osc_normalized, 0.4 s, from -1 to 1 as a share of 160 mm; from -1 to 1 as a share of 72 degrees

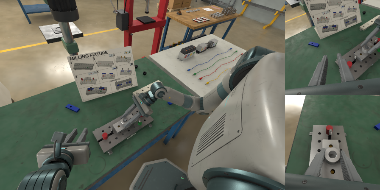R 452 -46 942, 36 62 -70, 87 -50 0, 43. L 513 164 1086, 50 -61 -62, -77 -64 0, 28. Camera 220 255 1603, 29 -60 -75, -84 -54 10

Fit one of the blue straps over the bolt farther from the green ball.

[0.001, -0.001, -0.011, -0.002, 0.003, 0.000, 0.13, 0.000, 0.000, 0.000, 0.000, 0.000, 0.000, 0.56]
